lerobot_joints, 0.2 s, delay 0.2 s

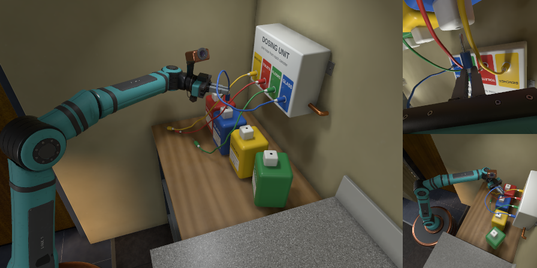R joints -24 16 84 -87 72 98, 902 136 1122, 65 -75 -11, 76 65 0, 8. Camera 340 -596 1630, 41 67 -61, 84 -53 -2
{"j1.pos": -23.6, "j2.pos": 16.0, "j3.pos": 83.7, "j4.pos": -86.5, "j5.pos": 72.0, "j6.pos": 98.4, "grip.pos": 7}

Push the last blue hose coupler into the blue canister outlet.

{"j1.pos": -23.6, "j2.pos": 16.2, "j3.pos": 85.0, "j4.pos": -87.0, "j5.pos": 72.0, "j6.pos": 99.9, "grip.pos": 0}
